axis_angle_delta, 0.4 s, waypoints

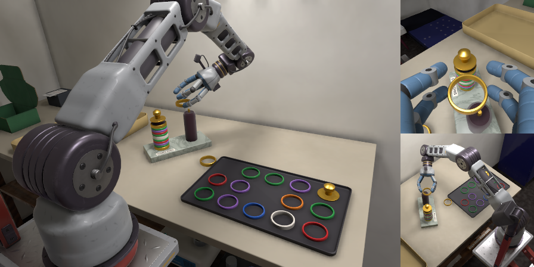R 836 163 202, -61 62 -49, 72 70 -1, 50, tips 18 -33 146, 18 33 147, -18 34 147, -18 -34 147. Base. Camera 60 -411 524, 75 49 -44, 52 -85 -7

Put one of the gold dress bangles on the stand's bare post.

position: 2.6 -0.1 0.0; rotation: 0.43 -0.22 -0.87 0.2; gripper: 5.0; thumb: 0.0 0.0 0.0; index: 0.0 0.1 0.0; middle: 0.0 -0.9 -0.1; ring: 0.0 0.8 -0.1
base: 0.0 0.0 0.0
